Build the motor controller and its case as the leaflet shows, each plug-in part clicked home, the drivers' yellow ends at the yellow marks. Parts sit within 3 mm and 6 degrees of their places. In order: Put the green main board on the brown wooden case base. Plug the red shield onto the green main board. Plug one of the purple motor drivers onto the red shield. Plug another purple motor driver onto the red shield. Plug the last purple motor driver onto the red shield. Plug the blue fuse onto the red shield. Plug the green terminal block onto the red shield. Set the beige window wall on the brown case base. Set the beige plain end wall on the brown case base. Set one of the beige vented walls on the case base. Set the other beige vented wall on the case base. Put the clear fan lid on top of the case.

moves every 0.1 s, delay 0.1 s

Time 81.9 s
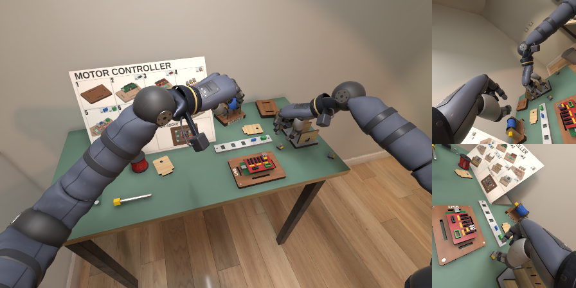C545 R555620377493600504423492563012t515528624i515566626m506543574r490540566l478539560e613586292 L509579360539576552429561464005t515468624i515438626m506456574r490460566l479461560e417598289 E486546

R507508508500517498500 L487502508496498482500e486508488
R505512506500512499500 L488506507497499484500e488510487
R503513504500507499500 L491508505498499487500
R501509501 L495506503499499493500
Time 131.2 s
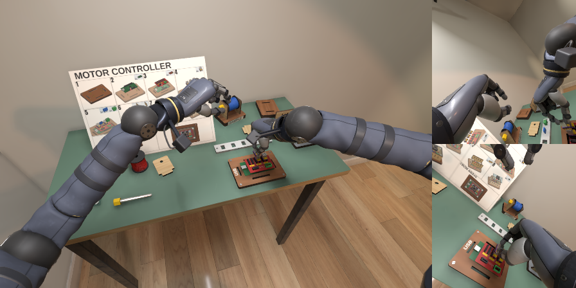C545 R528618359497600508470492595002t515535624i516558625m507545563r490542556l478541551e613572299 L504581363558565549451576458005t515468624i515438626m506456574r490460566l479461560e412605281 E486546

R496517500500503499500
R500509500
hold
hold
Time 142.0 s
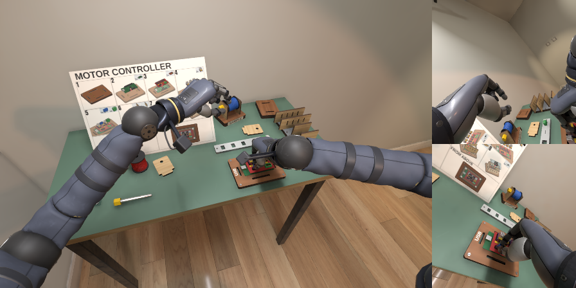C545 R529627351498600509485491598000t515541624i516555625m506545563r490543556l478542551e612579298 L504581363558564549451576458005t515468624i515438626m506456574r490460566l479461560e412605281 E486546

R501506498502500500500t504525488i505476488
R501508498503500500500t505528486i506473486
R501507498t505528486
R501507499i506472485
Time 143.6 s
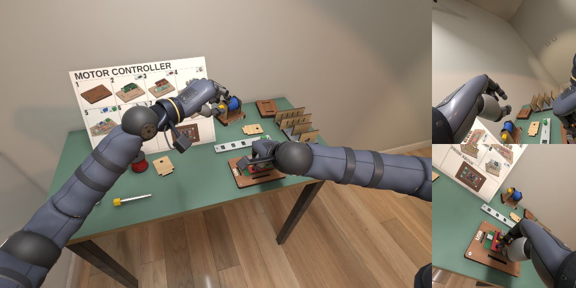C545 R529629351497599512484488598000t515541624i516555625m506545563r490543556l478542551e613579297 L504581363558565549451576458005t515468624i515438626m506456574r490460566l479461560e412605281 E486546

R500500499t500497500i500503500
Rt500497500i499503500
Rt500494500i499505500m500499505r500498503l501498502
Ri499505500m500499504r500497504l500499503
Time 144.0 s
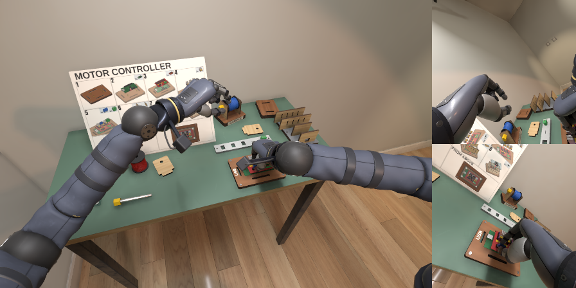C545 R529629350497599512484488598000t515538624i516559625m506545563r490543556l478542551e613579297 L504581363558565549451576458005t515468624i515438626m506456574r490460566l479461560e412605281 E486546

Rt501495500i500502500m500499508r500498506l500499504
R500498500m500500505l500499503
R501490501r500500503l502498504
R502481504500499500500t500495501i500503500m500500502r500500502l501498503
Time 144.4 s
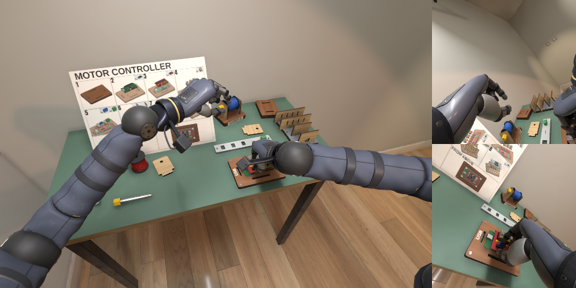C545 R529629350497599512484488598006t515532624i515563625m507543570r490540562l478540555e613579297 L504581363558565549451576458005t515468624i515438626m506456574r490460566l479461560e412605281 E486546

R506478518499498500500m500500502r500500502l501499503e501486504
R511479533498498499500m500500502r500500502e502485505
R515485543497497499500t500498500m500500502r500500502e500489505
R516492547497497500500e496493507
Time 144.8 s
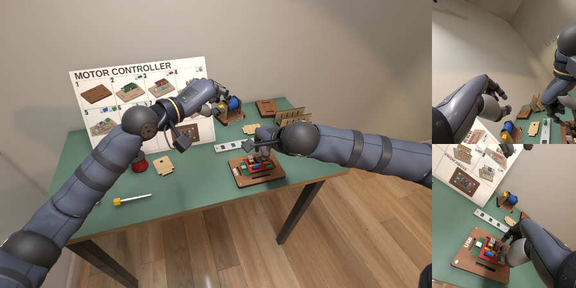C545 R532620358498599510482489598012t515528625i516566625m507544572r490540564l479539559e613574299 L504581363558565549451576458005t515468624i515438626m506456574r490460566l479461560e412605281 E486546

R516498548497497500500
R516502548498497500500
R515508545498497500500
R513513539498497499500
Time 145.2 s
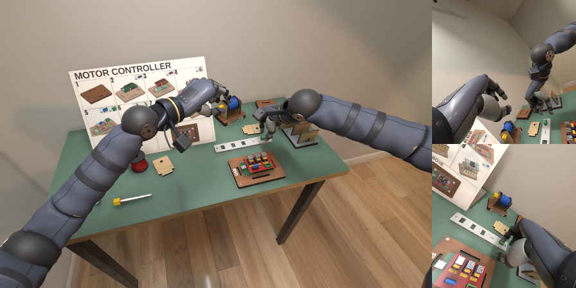C545 R539618379498600505478494597013t515527625i516566625m507543574r490540566l479539559e610573303 L504581363558565549451576458005t515468624i515438626m506456574r490460566l479461560e412605281 E486546

R509517525
R504519511
R501513503
R500504500
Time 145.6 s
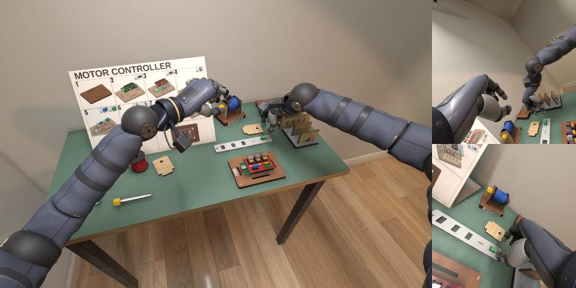C545 R544625390498600503475497597013t515527625i516566625m507543574r490540566l479539559e606575306 L504581363558565549451576458005t515468624i515438626m506456574r490460566l479461560e412605281 E486546

R500501499500500500500
hold
hold
hold
R499509499502499500500
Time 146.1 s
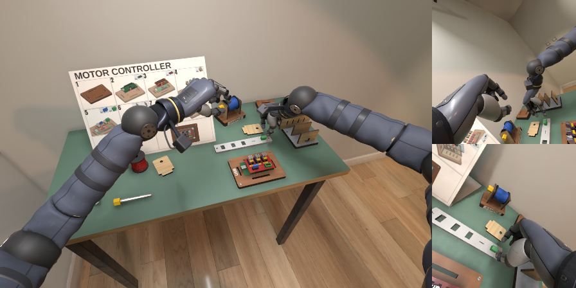C545 R544626390498600503475497597013t515527625i516566625m507543574r490540566l479539559e606576306 L504581363558565549451576458005t515468624i515438626m506456574r490460566l479461560e412605281 E486546

R499519498503498499500
R499520499502499499500
R500516501t500505500i500496500
R500509501t500506500i500495500
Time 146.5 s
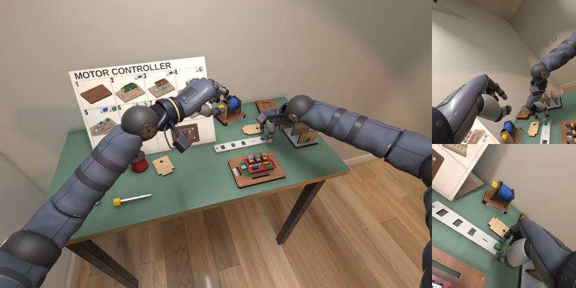C545 R543631390499600506473494596013t515527625i516566625m507543574r490540566l479539559e606578305 L504581363558565549451576458005t515468624i515438626m506456574r490460566l479461560e412605281 E486546

R500504500t500506500i500495500
Rt500505500i500495500
Rt500505500i500495500
R499500500t500505500i501495500
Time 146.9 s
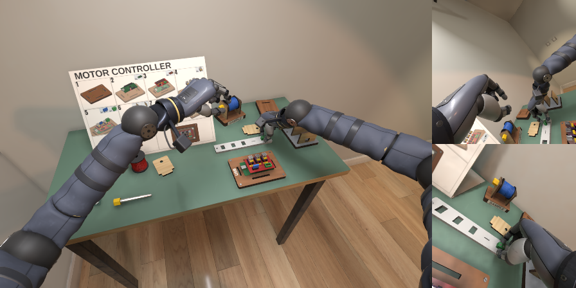C545 R543635390499600506473494596004t515533625i516561626m507543574r490540566l479539559e605579305 L504581363558565549451576458005t515468624i515438626m506456574r490460566l479461560e412605281 E486546

Rt500501499i500498499
Rt500505498i501494498
Rt501509496i502490496m500500497r500500497l500501498
Rt501512496i502488496l501500497
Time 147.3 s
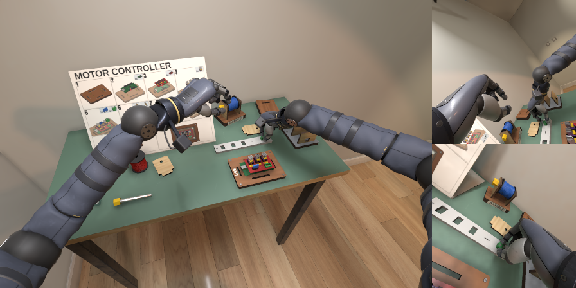C545 R543635390499600506473494596001t515535624i516559626m507544574r490540566l479539559e605579305 L504581363558565549451576458005t515468624i515438626m506456574r490460566l479461560e412605281 E486546

Rm500500497r500500497l501501497
R500500499m500500497r500500497l501501497
Rm500500497
R500498499m500500497r500500497l500500498
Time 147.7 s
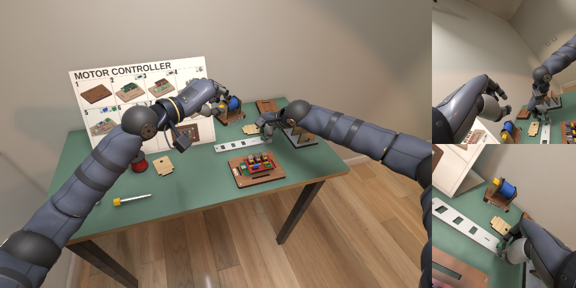C545 R543635390499600506473494596000t515536624i516558625m507544570r490540562l479540556e605579305 L504581363558565549451576458005t515468624i515438626m506456574r490460566l479461560e412605281 E486546

R500490499m500500497r500501497l500500498
R500480497e504488501
R499472488m500500497r500501497l500501498e509485497
R499467477
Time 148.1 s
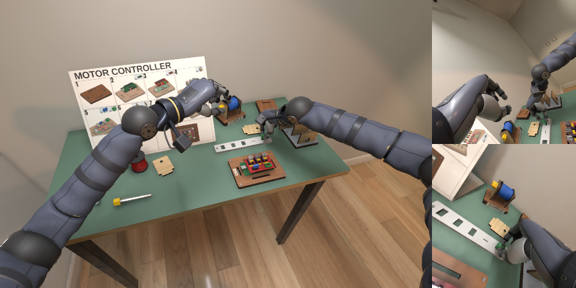C545 R543631390499600506473494596000t515536624i516558625m507544567r490541559l479540553e606577305 L504581363558565549451576458005t515468624i515438626m506456574r490460566l479461560e412605281 E486546

R498472465m500500497r500501498
R497481458499501501500
R496490453t502511497m500501498r500501499l500501499
R496497452499501501500
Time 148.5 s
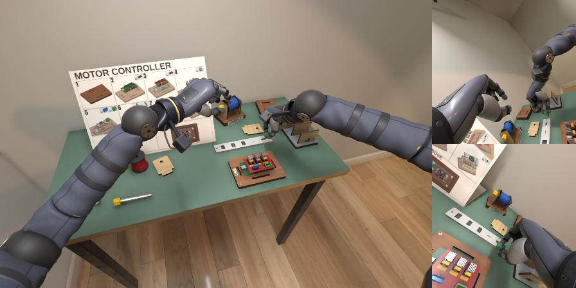C545 R542619376498600506474494596000t515536624i516558625m507544564r490542557l479541552e613572300 L504581363558564549451576458005t515468624i515438626m506456574r490460566l479461560e412605281 E486546

R497504456
R497511462
R498516475
R499516489
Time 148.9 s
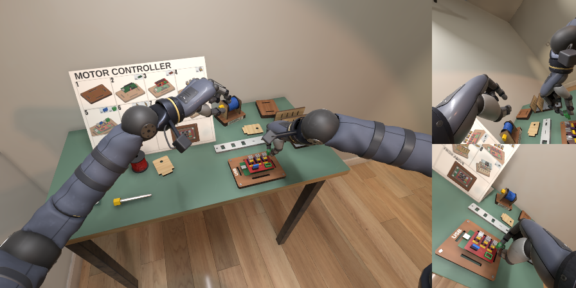C545 R541620359498600506475493597001t515536624i516558625m507545563r490542556l478542551e619570292 L504581363558564549451576458005t515468624i515438626m506456574r490460566l479461560e412605281 E486546

R500510497
R500504499
hold
hold
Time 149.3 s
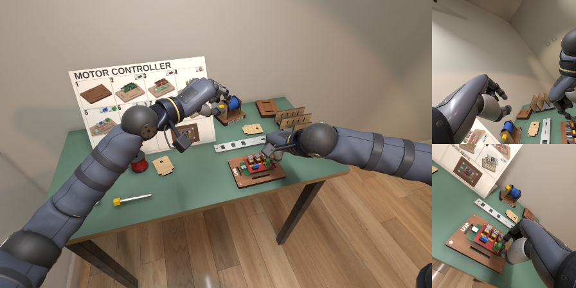C545 R540625354498600505475494597001t515536624i516558625m507545563r490542556l478542551e620571290 L504581363558565549451576458005t515468624i515438626m506456574r490460566l479461560e412605281 E486546

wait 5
R500500501
R500501501500499501500
R500503500
R500505500
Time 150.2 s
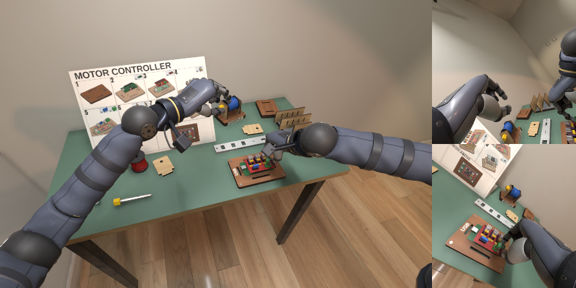C545 R540625354497600505474494596001t515536624i516558625m507545563r490542556l478542551e620571290 L504581363558565549451576458005t515468624i515438626m506456574r490460566l479461560e412605281 E486546

R500505500
R499505499
hold
R500501500
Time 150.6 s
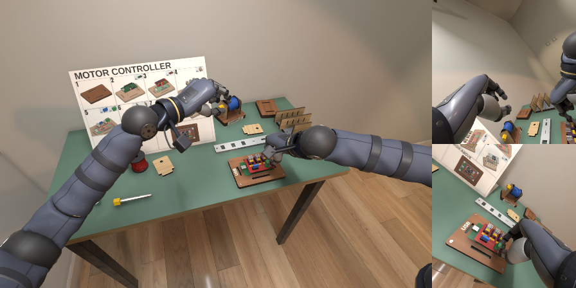C545 R540627354497600505474494596001t515536624i516558625m507545563r490542556l478542551e620572290 L504581363558565549451576458005t515468624i515438626m506456574r490460566l479461560e412605281 E486546

hold
hold
R500499499t501508497i501492497r500501500
Rt500503499i500497499
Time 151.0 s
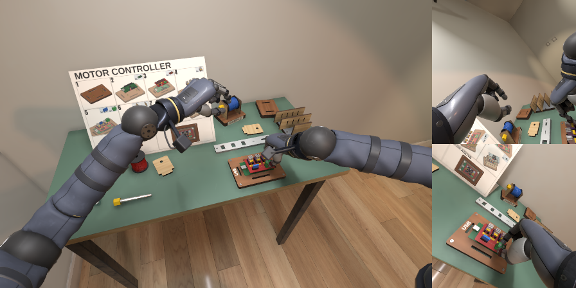C545 R540628354497600505474494596001t516536624i516558625m507545563r490542556l478542551e620572290 L504581363558565549451576458005t515468624i515438626m506456574r490460566l479461560e412605281 E486546

R500499499t500499500i500501500r500499500
Rt500498500i500502500r500499500
Rt500497500i500503500
Rt500497500
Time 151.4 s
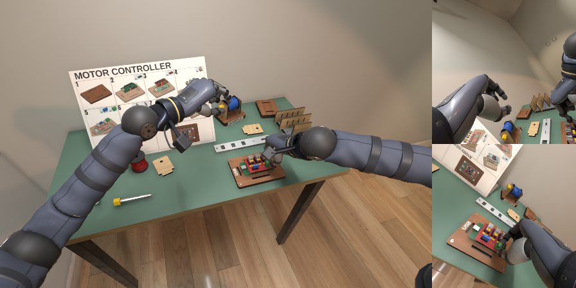C545 R540627354497600505474494596003t515534624i516560626m507545563r490542556l478542551e620572290 L504581363558565549451576458005t515468624i515438626m506456574r490460566l479461560e412605281 E486546

Rt500497500i499502500
Rm500500502r500499502l500499501
R500499500m500499507r500499506l501498505
R500494499m500499505r500499505l500499504
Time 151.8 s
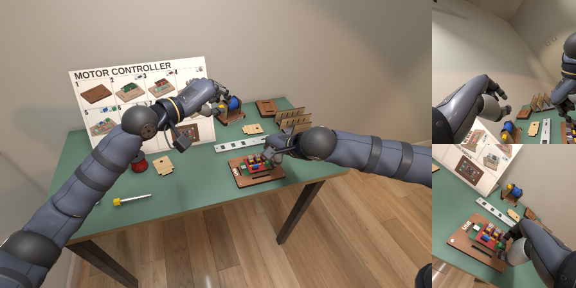C545 R540627354497600505474494596007t515531624i515562626m507545563r490542556l478541551e620572290 L504581363558565549451576458005t515468624i515438626m506456574r490460566l479461560e412605281 E486546

R501489498m500497505l500499503
R502492493m499500505r500500502l500500502
R502498490m499500505
R502504493r500500502
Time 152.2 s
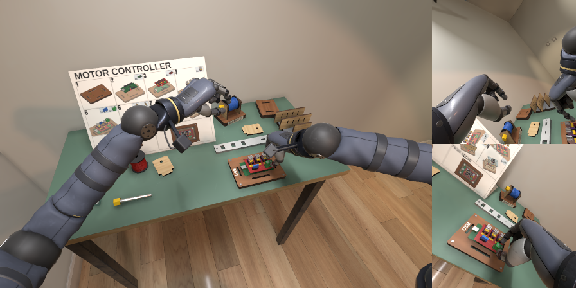C545 R541625353497600505474494596007t515531624i515563626m507543569r490541561l478540555e621570289 L504581363558565549451576458005t515468624i515438626m506456574r490460566l479461560e412605281 E486546

R501507497m500500502r500500502l500500502
R500509499
R501511499r499500502
R502511499l500500501
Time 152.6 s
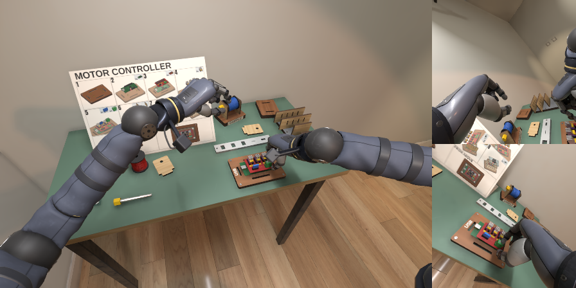C545 R541625351496600507474493596007t515531624i515563625m506543573r491541564l478540558e622570288 L504581363558564549451576458005t515468624i515438626m506456574r490460566l479461560e412605282 E486546

Ri500501500r500500502
hold
Rl501499501
R501509498
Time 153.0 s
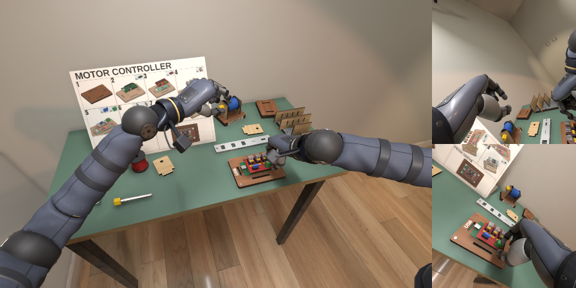C545 R541626352496600508474492596007t515531624i515562625m506543574r490540566l478540559e622570288 L504581363558564549451576458005t515468624i515438626m506456574r490460566l479461560e412605282 E486546

R501501498
R501492498i500501501
R500483500
R500479500
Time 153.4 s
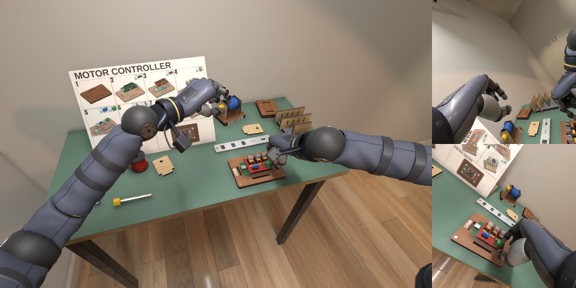C545 R541623350496600506474494596007t515531624i515564625m506543574r490540566l479539560e622570287 L504581363558565549451576458005t515468624i515438626m506456574r490460566l479461560e412605281 E486546

R500487499
R500496500i500499500
hold
hold
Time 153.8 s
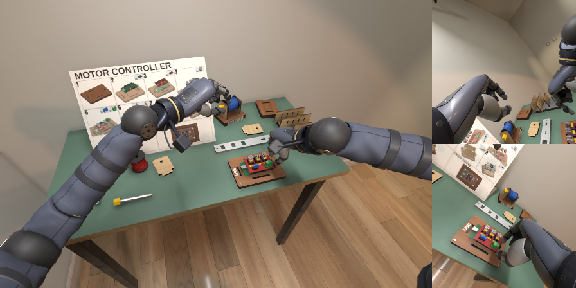C545 R541619350497600505474494596007t515531624i515563626m506543574r490540566l479539560e622568288 L504581363558564549451576458005t515468624i515438626m506456574r490460566l479461560e412605281 E486546

hold
Rt500495501i500506501m500500504
Rt499482503i499520502m499505523
Rt500468501i502532501m498528544
Rt500464498i505534498m498549546
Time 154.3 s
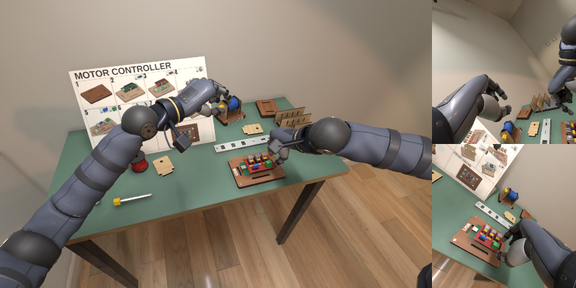C545 R541619351497600505474494596016t515526625i515570627m506543580r490540566l479539560e622568288 L504581363558565549451576458005t515468624i515438626m506456574r490460566l479461560e412605281 E486546

Rt501473496i506524496m499557528
Rt500485497i507512497m502535508
Rm502520500
Rm502507499
